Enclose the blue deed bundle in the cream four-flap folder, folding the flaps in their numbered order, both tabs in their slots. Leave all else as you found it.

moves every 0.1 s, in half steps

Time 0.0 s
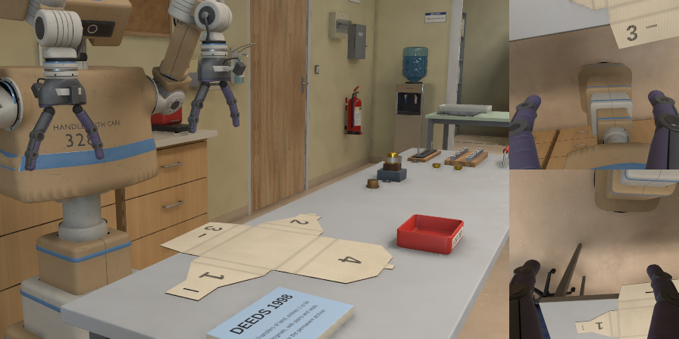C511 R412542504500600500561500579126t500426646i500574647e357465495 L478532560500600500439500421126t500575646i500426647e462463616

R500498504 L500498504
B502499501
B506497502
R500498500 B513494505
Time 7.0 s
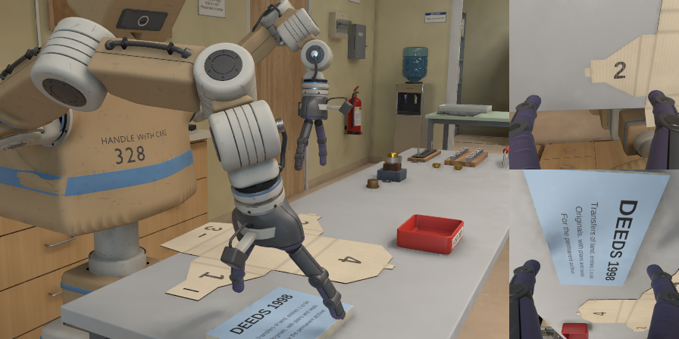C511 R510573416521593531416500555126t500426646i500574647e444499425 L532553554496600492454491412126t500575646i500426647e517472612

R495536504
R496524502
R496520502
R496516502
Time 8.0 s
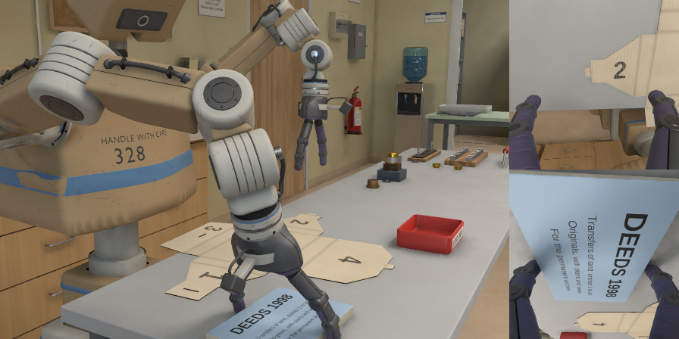C511 R510581417521593531417500555123t500430646i500570646e444503423 L532553554496600492454491412126t500575646i500426647e517472612

Rt500518504i500471505
Rt500519503i500470504
hold
hold
Rt500516502
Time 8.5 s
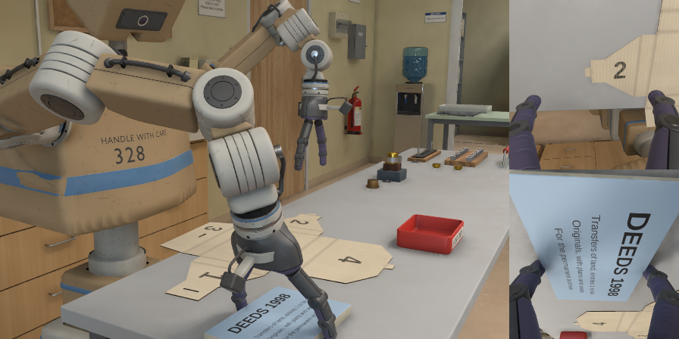C511 R509580417521593532416500555115t500434647i500566648e444503423 L532553554496600492454491412126t500575646i500426647e517472611

R497498501t500517502i500472502
R497482501
R497456505 L497496501
R496430514
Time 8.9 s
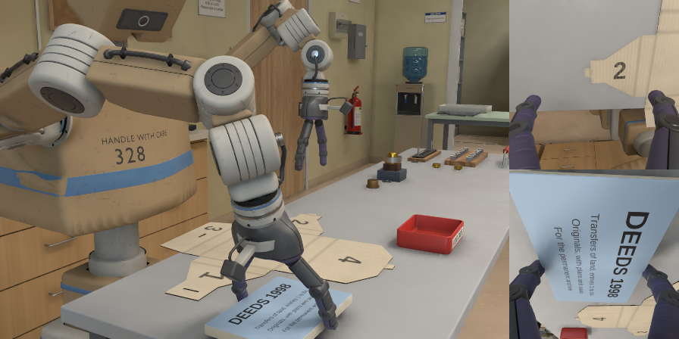C511 R510575417521593531417500555114t500434647i500565648e444501424 L532553553496600492454491412126t500575646i500426647e517472612

R494428538
R491450569500498500500
R491474590
R491490597500496500500
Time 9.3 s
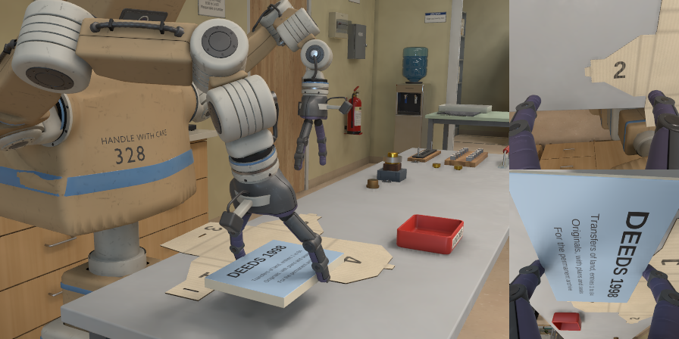C511 R508567432521593531416500554114t500434647i500565648e439494423 L532553554496600492454491412126t500575646i500426647e517472612

R492494600
R489496601502496501500
R490496599502496501500
R491496597502496501500
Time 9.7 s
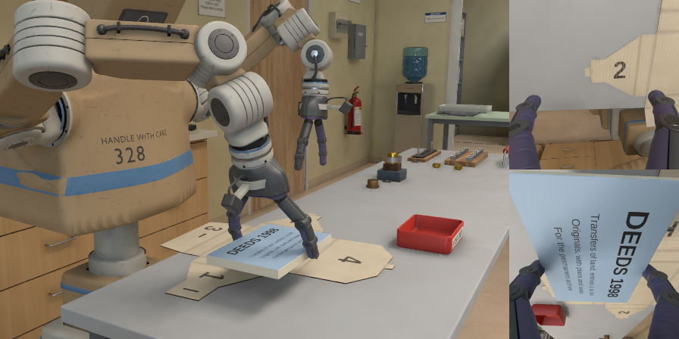C511 R507566453520593531415500552114t500434647i500565648e438494422 L532553554496600492454491412126t500575646i500426647e517472612

R491498597502494501500
R490498599e524496522
R491496597500496500500
R490496594500496500500
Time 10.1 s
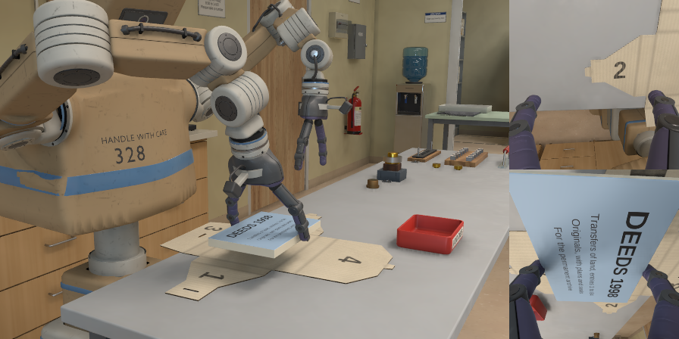C511 R505567474518593532413500549114t500434647i500565648e442493426 L532553554496600492454491412126t500575646i500426647e517472612

R491496597
R490496599503496499500
R490504594501496498500
R492518579500496500500
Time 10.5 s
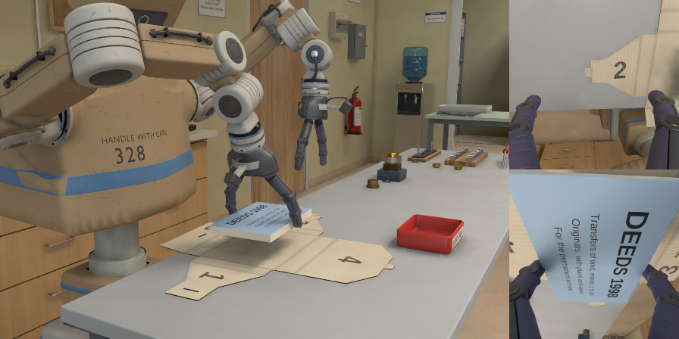C511 R504568494518593532412500547114t500434647i500565648e450493434 L532553554496600492454491412126t500575646i500426647e517472611

R492528556
R495532525
R495524504
R497510498
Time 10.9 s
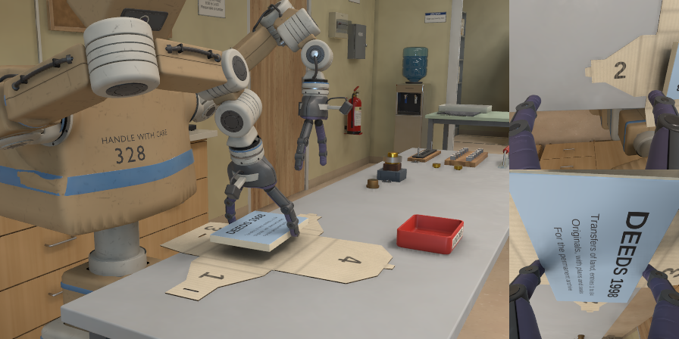C511 R504574500517593533411500547114t500434647i500565648e455497438 L532553554496600492454491412126t500575646i500426647e517472611

hold
hold
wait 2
R499496497
hold
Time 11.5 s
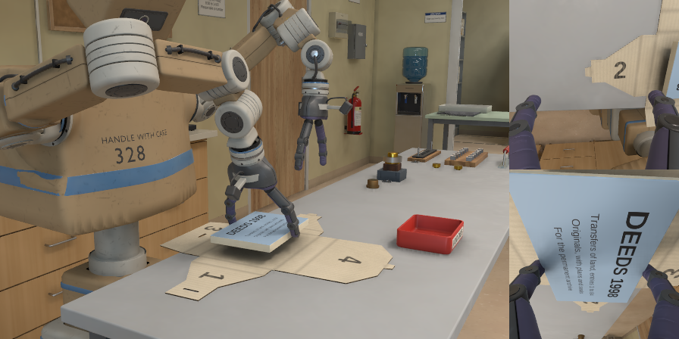C511 R504574499517593533411500546114t500434647i500565648e455497438 L532553554496600492454491412126t500575646i500426647e517472612

R498496496
R497496498
hold
R497498501
R498506503
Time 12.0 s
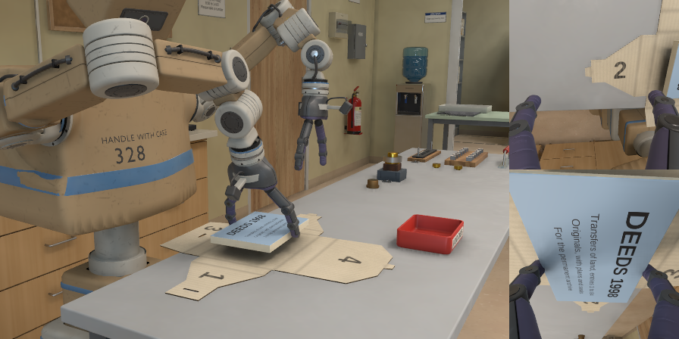C511 R504574499517593533411500547114t500434647i500565648e454497437 L532553554496600492454491412126t500575646i500426647e517472612

R501514505
R501520505
R500522504
R498520503e505510503
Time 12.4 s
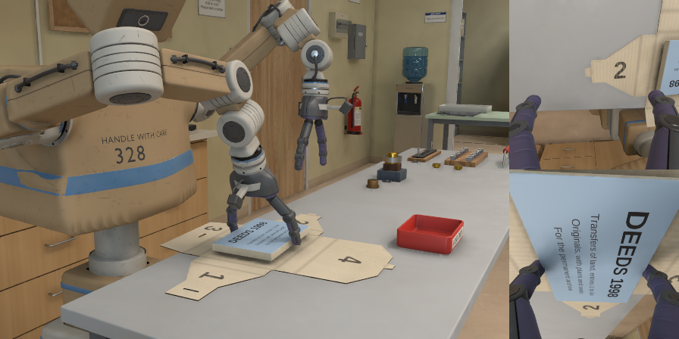C511 R505578500517593533411500547114t500434647i500565648e456500438 L532553554496600492454491412126t500575646i500426647e517472612

R497514501e503506502
R497506498e502504501
R497506498
hold
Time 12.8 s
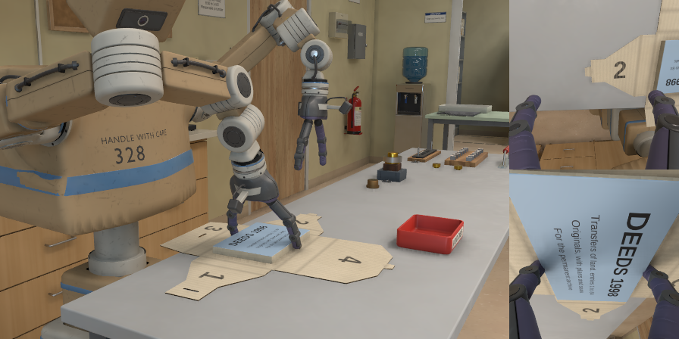C511 R505580501517593533411500546114t500434647i500565648e456500439 L532553554496600492454491412126t500575646i500426647e517472611

hold
R498496499500500500500
hold
hold
hold
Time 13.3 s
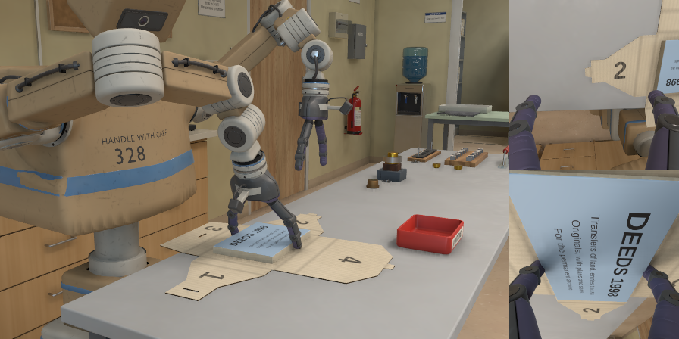C511 R505580500517593533411500546114t500434647i500565648e456500439 L532553554496600492454491412126t500575646i500426647e517472611

R496498500t500517503i500476503
Rt500507501i500489502
Rt500499500i500501500
Rt500497500i500503500
Rt500496500i500504500
hold
Rt500498500i500501500
Rt500499500i500501500
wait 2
Ri500501500
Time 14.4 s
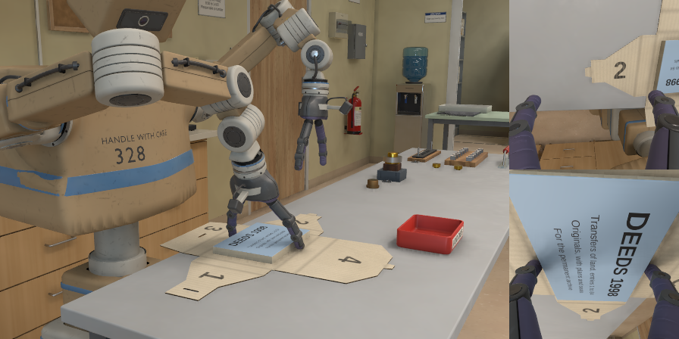C511 R505580500517593533411500546125t500428646i500570647e456500438 L532553554496600492454491412126t500575646i500426647e517472612

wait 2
R498494499
R496488500
R496472500
R496456500
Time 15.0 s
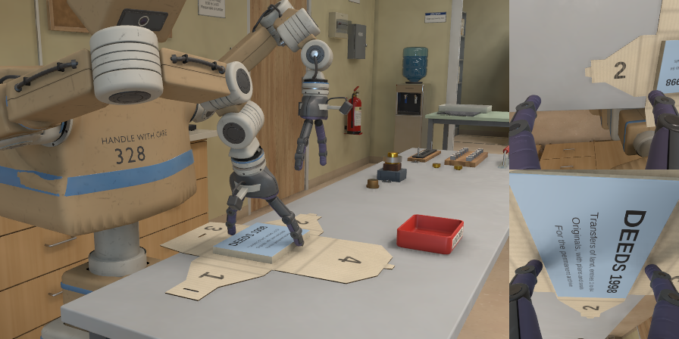C511 R505577500517593533411500547126t500428646i500571647e456499438 L532553554496600492454491412126t500575646i500426647e517472612

R497462501
hold
hold
R498498499
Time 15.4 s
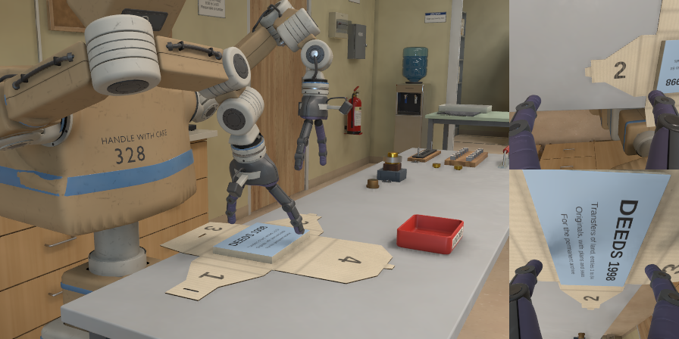C511 R505573501517593533411500547126t500428646i500571647e455496439 L532553554496600492454491412126t500575646i500426647e517472612

Rt500502500i500499500 Lt500498500i500502500
R494496494500502500500t500512500i500489500 L498498499t500488500i500512500
R491496488503508502500 L498500499t500488500i500512500
R489496479506512506500t500510499i500490499 L496504500t500489500i500511500
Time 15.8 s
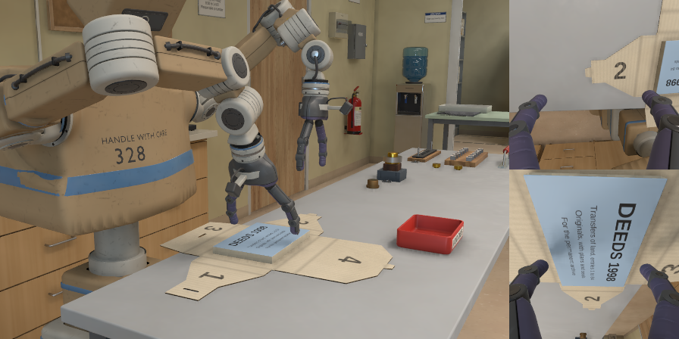C511 R504573500517593533412499548113t500436647i500565648e454497437 L533553554496600492454491412117t500567647i500433647e517472611

R487498471509518508500t500506499i500491499 L496506500t500493500i500511500
R484498465510522511500t500505499i500490499 L498506499t500495500i500511500
R481496461510522511500t500505500i500489500 L498508499t500495500i500511500
R480496460512522512500t500506500i500488500 L496510500t500494500i500511500
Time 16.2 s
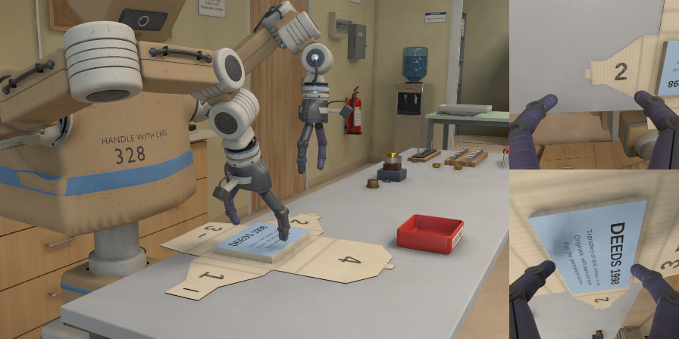C511 R501572492516591537421489561089t500445646i500551646e449499430 L533555554496600492454491412092t500557646i500448647e518473611

R480496460512524512500t500507500i500488500 L496512500t500493500i500511500
R481496461510524511500t500508500i500488500 L498514499t500492500i500511500
R483496462510524511500t500508500i500488500 L498516499t500492500i500512500
R481496461512524512500t500508500i500488500 L497518501t500492500i500512500
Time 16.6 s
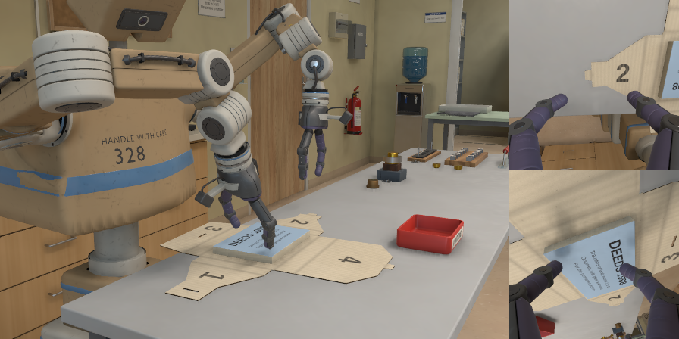C511 R498572484516589542435478572066t500454646i500537647e442502422 L532559553496600492454491412070t500548646i500461647e519475611

R480496460512524512500t500507500i500488500 L497520501t500492500i500512500
R481496458512524512500t500511500i500489500e464508471 L498522499t500492500i500512500
R482496459512524512500t500512500i500495500 L498524499t500489500i500506500
R481496461512524512500t500512500i500495500 L497522501t500488500i500506500
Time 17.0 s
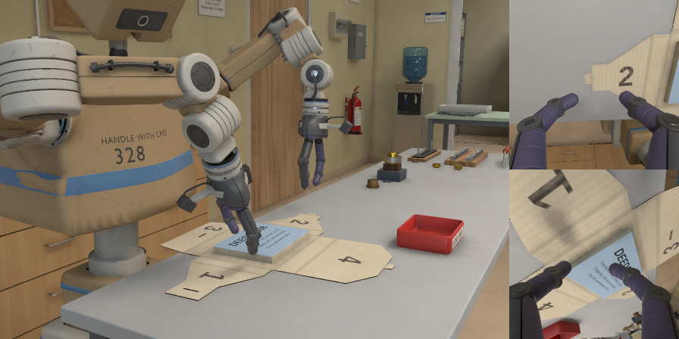C511 R494572476517587547449467579045t500464646i500526647e434504415 L532564553496600492454491412049t500539647i500473647e521478610

R482496464510524511500t500505500i500498500 L497522501t500488500
R481496461510524511500t500505499i500487497 L497524501t500497499i500507498
R481498461512524512500t500505500i500499500 L498524499t500498500i500501500
R482498464512524512500t500508498i500489497 L498522499t500495498i500506498
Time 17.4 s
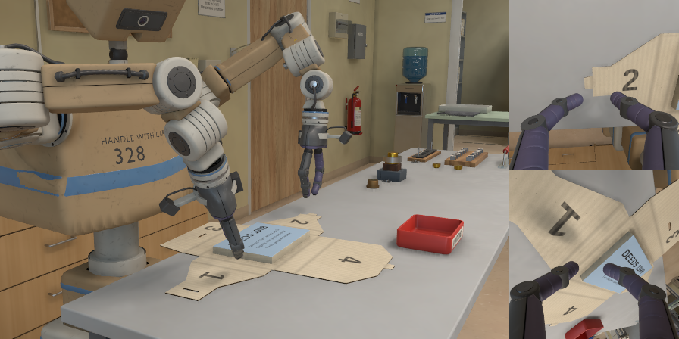C511 R491571468518584551467457584029t500473645i500519646e426507411 L532569553496600492454491412033t500528646i500479646e524481610

R480496463510524511500t500502500i500505501 L499520502t500487497i500514496
R481494461510524511500t500500501 L499518502t500499500i500499500
R483496462512524512500 L497516501t500501501
R482496464512524512500 L497516501
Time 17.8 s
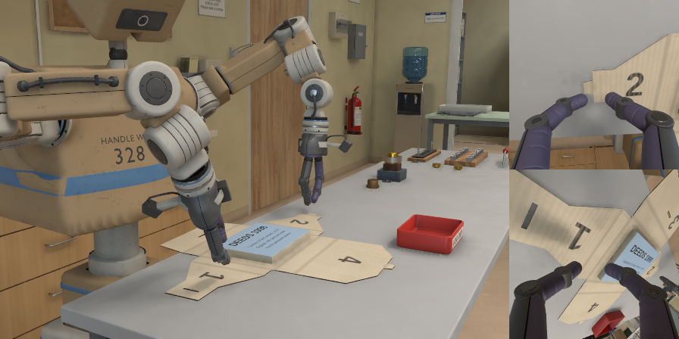C511 R487571458521581555489447584028t500477646i500521646e417510407 L532574553496600492454491412024t500523645i500482645e525483609

R482496464510524511500 L499516502i500495501e512520495
R482496464510522511500 L499512502e511520497
R481498461512524512500 L499510502e509516496
R481496461512524512500 L499508502
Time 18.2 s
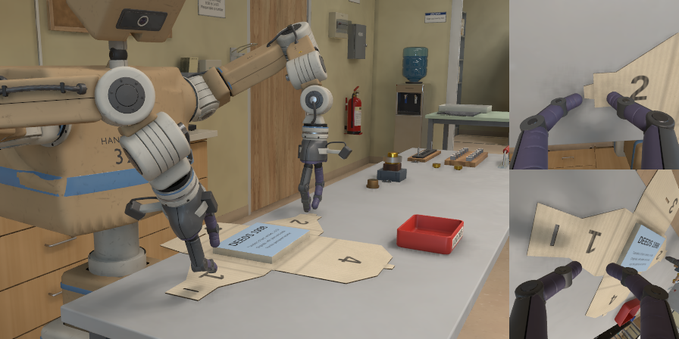C511 R484571451524579557506440580029t500477646i500522646e410512405 L532577553496600492454491412029t500524646i500478646e527486609

R482496464510524511500 L499508502
R483498466510524511500 L499508502
R483500469512524512500 L499506502
R485508470511520509500 L499504502
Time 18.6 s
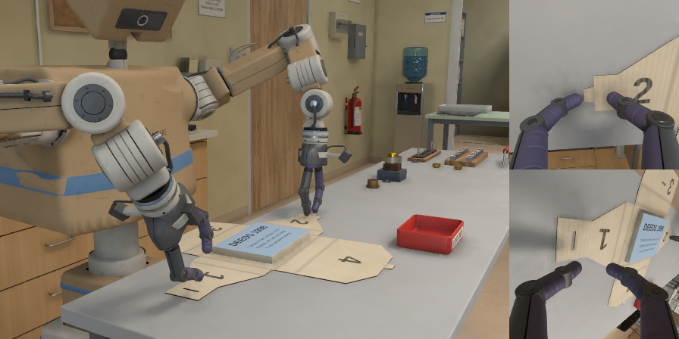C511 R480571442529576559527435571029t500477646i500522646e403513404 L533580553496600492454491412029t500523646i500478646e528488608

R488516474508514507500 L498504503
R491522483502508504500 L498504503
R494528494 L497506501
R497526501500502500500 L497508501500500500500i500499501
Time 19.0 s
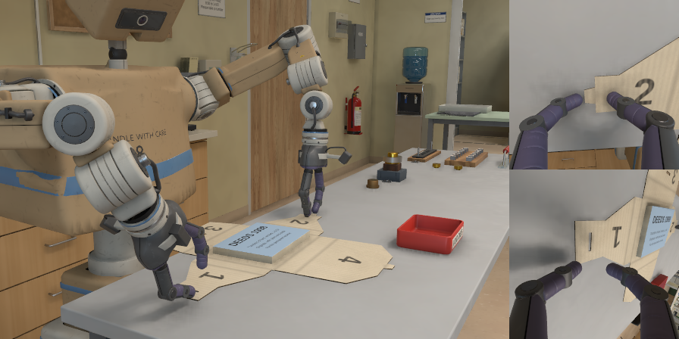C511 R478576438531574559534433566029t500477646i500522646e401516404 L533580553496600492454491412029t500523646i500478645e528488608

R501520503 L497508501
R501510503 L497508501i500499502
hold
Rt500495501 Li500499503
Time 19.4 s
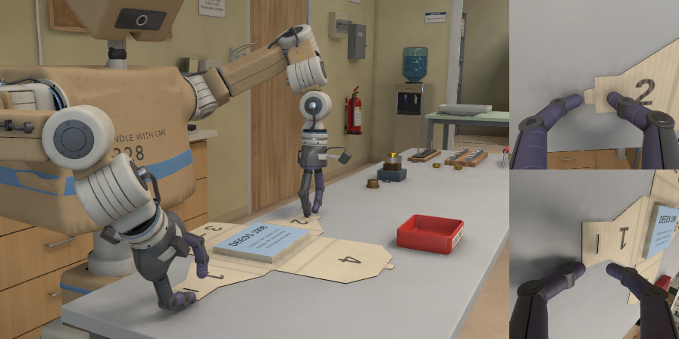C511 R478578438531574559534433566024t500481645i500522646e401517404 L533580553497600493454492412029t500524646i500478645e528488607

Rt500493502
Rt500492502 Li500498503
R500498507t500491502 L495506497i500498503
R502492515t500491503 L493502491
R504492516t500491503 L492502486500500500500i500498503
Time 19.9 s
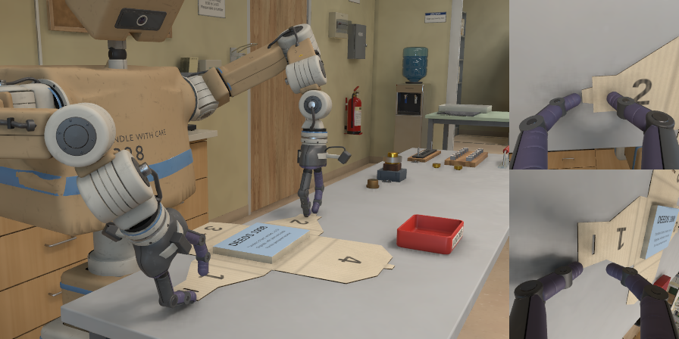C511 R479577439531574559535433566028t500478646i500522646e401517404 L532580552497600494454493412031t500524646i500476647e528488607

R502496513t500492502 L489504484i500500502
R500500507500500500500 L489506487500502500500
Rt500494502 L492506490503502499500i500503501
L493504491510500494500
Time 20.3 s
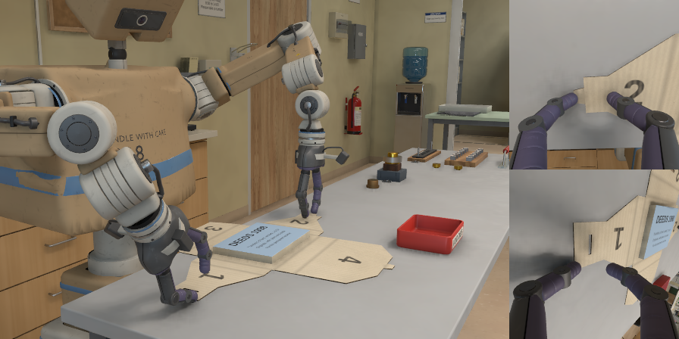C511 R479577440531575559535433566030t500476646i500522646e401517404 L531580550499600497453497412035t500524646i500472649e528487602

L493502491518500490500i500507499
Rt500495502 L492498493518500490500
L495496497516500493500i500509498
L497496498513500494500i500510497
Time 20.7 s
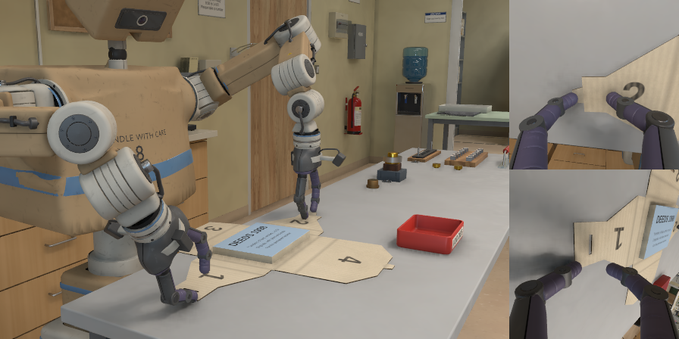C511 R479577439531575559535433566029t500477646i500522646e401517404 L531579548505599511454512412034t500523645i500472649e526484590

L497496498510500494500i500511497
R498502503 L496494500510500494500t500500501i500512496
Rt500495501 L496492500510500494500t500500501
L502490508498500499500i500511496
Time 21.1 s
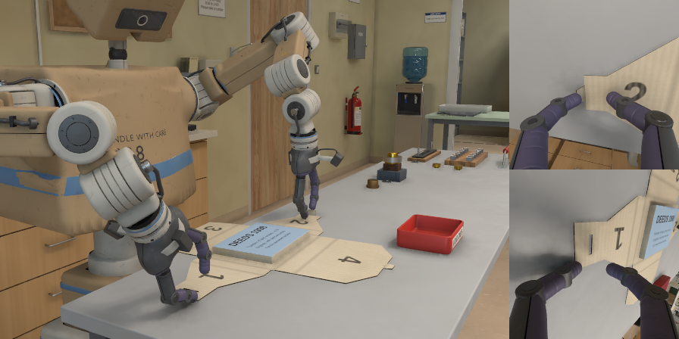C511 R479577439531574559535433566029t500477646i500522646e401517404 L530579548509598518455520413030t500523646i500477647e523483583

R498500503 L508488518482500508500i500509497
L513494529473500514500i500503499
L513504529470502515500i500495502
L507512520473502514500i500493502
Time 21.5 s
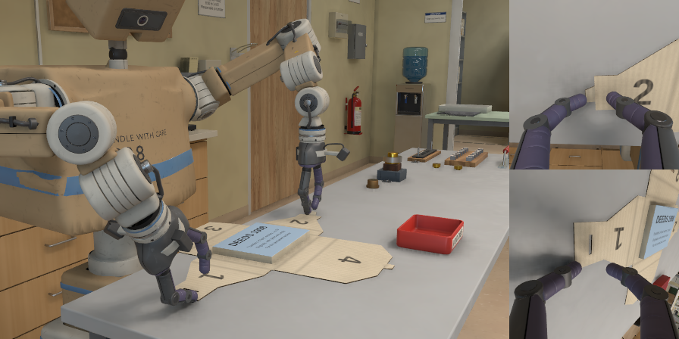C511 R479577439531574559535433566029t500477646i500522646e401517404 L533578552501600501453501412023t500523647i500483645e527485601

L503514511477500512500
L498510499486500508500
L492504490e501502498
Re504494500 L489498487500500500500
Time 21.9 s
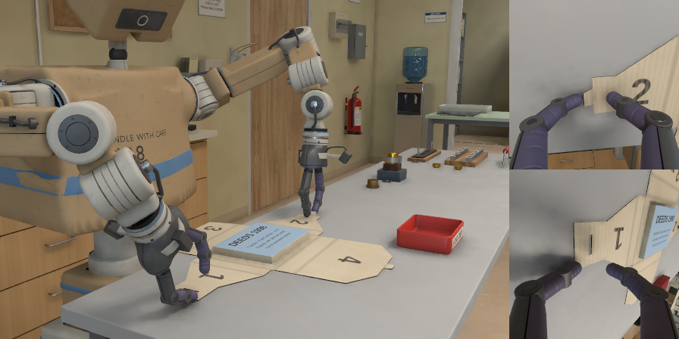C511 R479577439531574559535433566029t500477646i500522646e401517404 L532580552495599490453489412029t500523647i500478646e528489609

L491494488505500499500i500499501
L493490489505500499500
R500500504 L493488489
R499500506 L492488490493500503500i500504500
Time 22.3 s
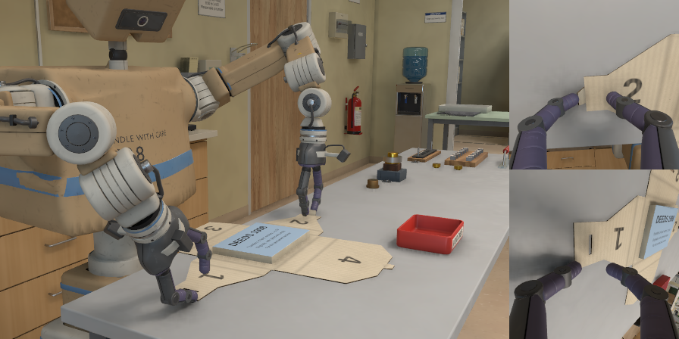C511 R479577440531574559535433566029t500477646i500522646e401516404 L531578550496600492453491412033t500523647i500474647e527487605

L493490491484500507500
L494496494478500510500i500505499
L495500497473500514500i500504499
L497500498473500514500
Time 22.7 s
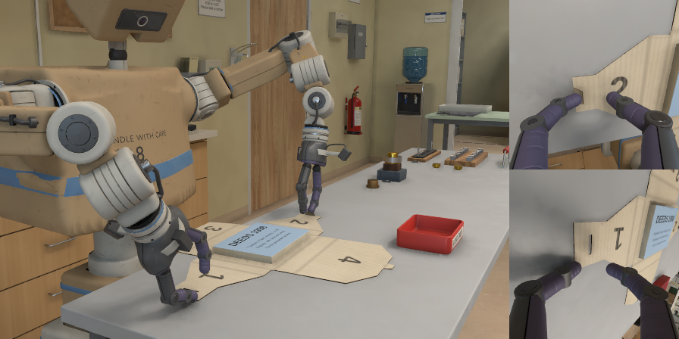C511 R479577440531574559535433566029t500476646i500522646e401516404 L530578547487596476455473415029t500523647i500477647e528491614

L497500501476500513500
Rt500496501 L503500511479500511500
L510496522479500511500
L511500525484500507500
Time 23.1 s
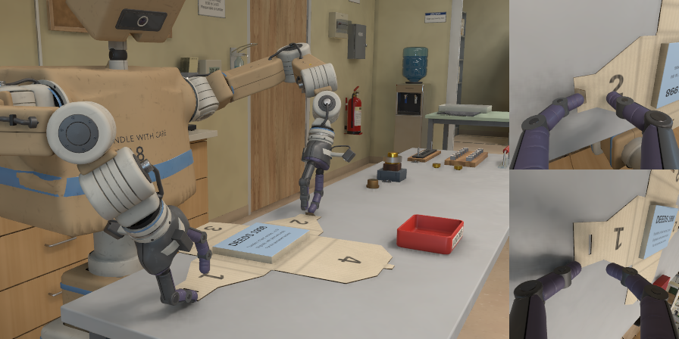C511 R479577440531574559535433566029t500476646i500522646e401516404 L531577549480591463457458420027t500523647i500480646e527498626

L508508521i500499500
L501508505i500498500
R500500504t500497501 L493502491
L491498488i500497501
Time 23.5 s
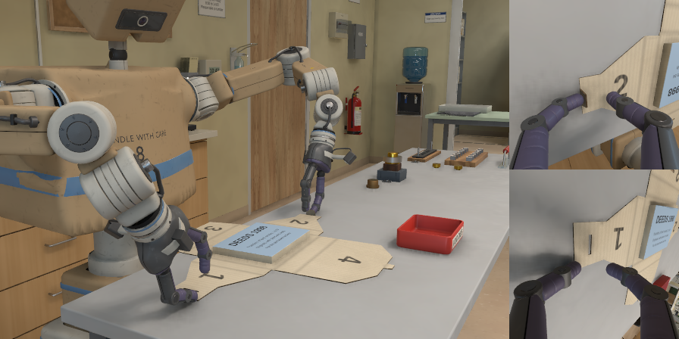C511 R479577440531575559535433566030t500476646i500522646e401516404 L531579550479589460458455421028t500523647i500479646e527500629

R500500507 L493498491
Li500498501
Li500499501
Rt500498501
hold
Rt500499501
R500492507 L497498498i500500502
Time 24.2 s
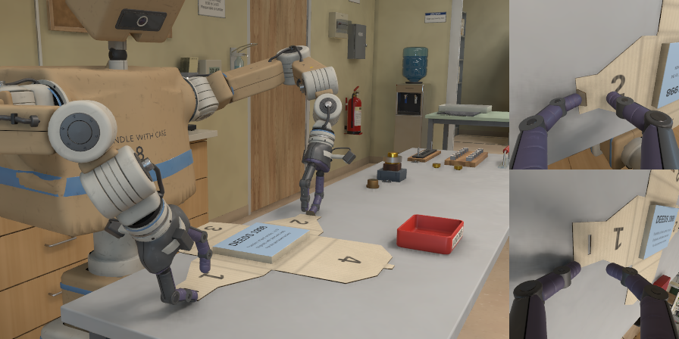C511 R479577440531575559535434566030t500476646i500522646e401516404 L531578549480590460458455421030t500523647i500477646e527499628

R502480508 L496494495
R501466510 L496486495
R501456510t500503499 L495480497
R503448514t500505499 L495470497i500504499
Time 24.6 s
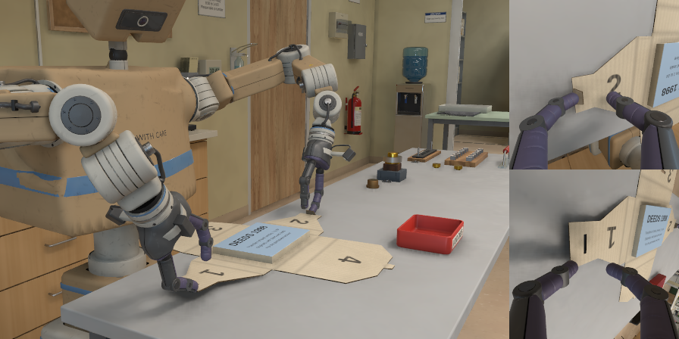C511 R479571441531575559535433566034t500472647i500522646e401514404 L531576549480589460458455421034t500523647i500473649e527498628

R507442520 L496464495i500506498
R511438528t500506499 L493458489i500507498e495476488
R517436538t500507499 L490452485499500502500i500509497e495472485
R523436551t500508498 L485448477i500512497
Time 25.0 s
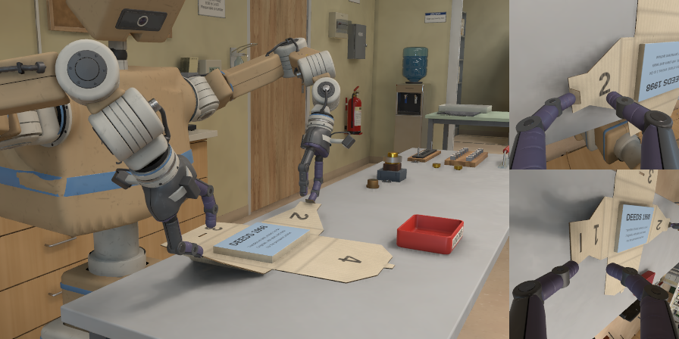C511 R482559445531575558535434566032t500474647i500522646e404509405 L530568547479590461458456421038t500523647i500469648e525493627

R528442559 L482448468i500515496
R531456565507500497500t500504499 L477454461495500501500i500517496
R534466572510500494500t500500501 L475460455488500505500i500517496
R537478575517498491500t500496502 L471470450480500509500i500514498
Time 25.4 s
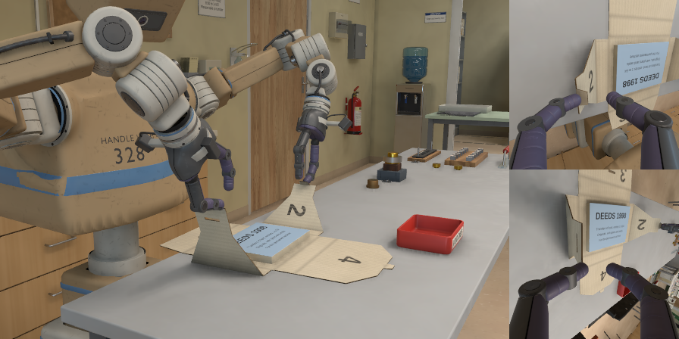C511 R489548458533573560534431564020t500486643i500522646e411506406 L526558540479588458459453422026t500523647i500480644e525489624

R536490577523498488500t500493503e523524500 L471480450475500515500
R536504577526500488500t500490504 L471488448469500517500i500500502
R535516574523500488500t500488504 L469496447469500517500i500495503
R530526567517500491500t500486504 L470508449470500515500i500491504
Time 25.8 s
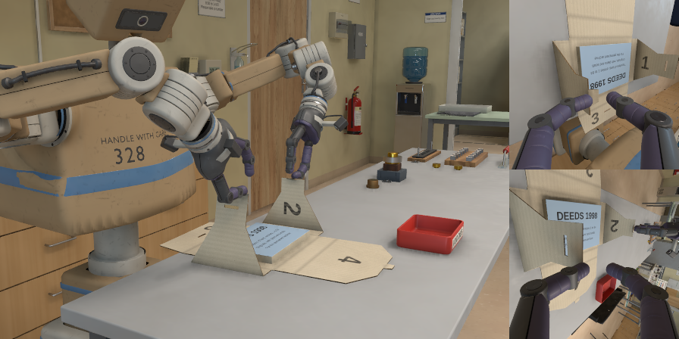C511 R497548474537559571528420553020t500486643i500522646e416512406 L520555529470576442465435433016t500523647i500491642e527496625

R529532561t500485504 L469518447471500513500i500489505
R523534548t500495501 L471524450477500512500i500488504e517538482
R512538530t500499500 L473522459486500508500i500491502
R495542501497502501500t500501500 L479524469492500505500i500493501
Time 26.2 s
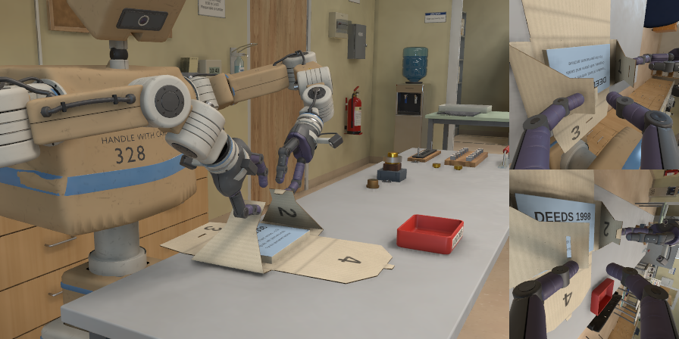C511 R502556484538556573526417550033t500473647i500522646e424518408 L514559518464563432470423444028t500523647i500479647e531503622

R481546470495502501500t500502499 L486526480i500494501
R474550454491500504500t500502499 L497532501501500498500
R472554453486500508500t500502499 L508536521508500495500i500498500
R474552457480500509500t500501500 L517540534512498491500
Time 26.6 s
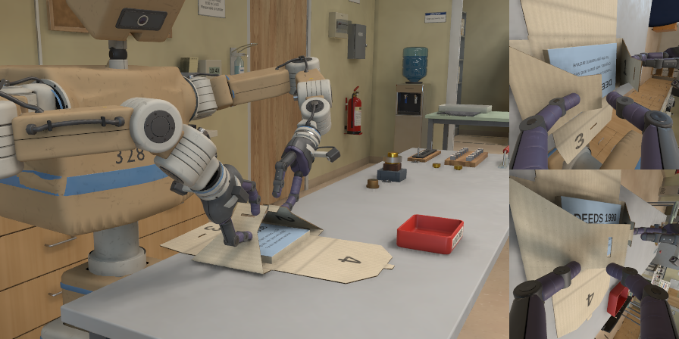C511 R498567475537562569529422555030t500476646i500522646e419520407 L514566517464564432470423443032t500523647i500475648e532506620

R479550462479500511500t500501500 L519540539515498490500
R482538468483500509500t500500501 L517538538517500491500i500499500
R483522474490500506500 L516536535517500491500i500499500
R487512483493500503500e498494499 L514528531512500495500i500499500
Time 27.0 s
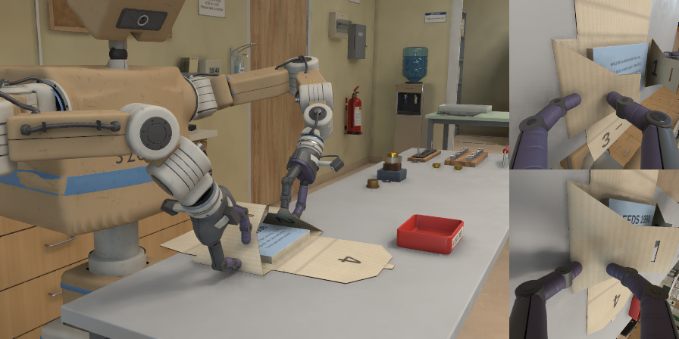C511 R494576468533572562534430563029t500477646i500523646e418520406 L518575525469574440465432435030t500523647i500477646e531506621

R494506494e504492500 L511518528503500499500i500499500
R500500504497500501500
R504498509 L498502503t500500499i500500501
R505498512i500500501 L494502494i500499501
